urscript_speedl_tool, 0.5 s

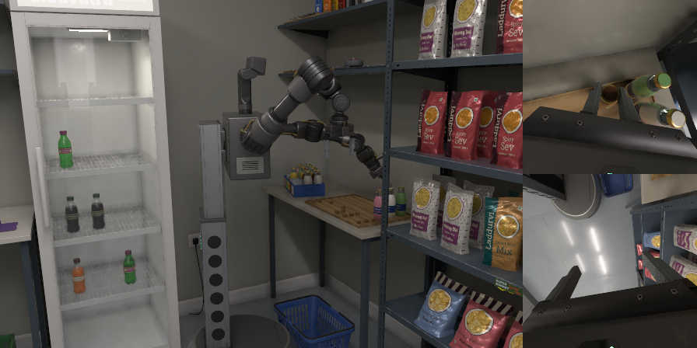R 311 296 1872, -1 100 0, 91 1 42, 110. L 665 549 2400, 62 79 -1, -3 0 -100, 29. Base. Camera 1499, 0 20 98, 100 2 0

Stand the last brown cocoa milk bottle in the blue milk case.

speedl(in_tool([0.000, 0.000, 0.000, 0.00, 0.00, 0.00]), a=5) # right
rq_move(0) # right
speedl(in_tool([0.036, -0.009, -0.053, 0.00, 0.00, 0.00]), a=5) # left
rq_move(211) # left
set_base([0.000, 0.000, 0.000])
